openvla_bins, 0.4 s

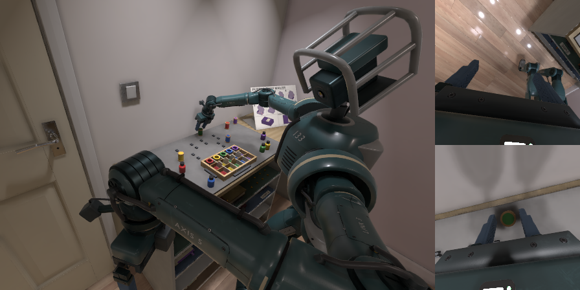R -108 -109 1314, -35 62 70, 71 -31 63, 46. L -126 224 398, -8 86 51, 28 -47 84, 110. Base. Camera 650, 8 -86 -51

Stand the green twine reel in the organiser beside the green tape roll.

128 128 128 128 128 128 0 128 128 128 128 128 128 255 128 128 128
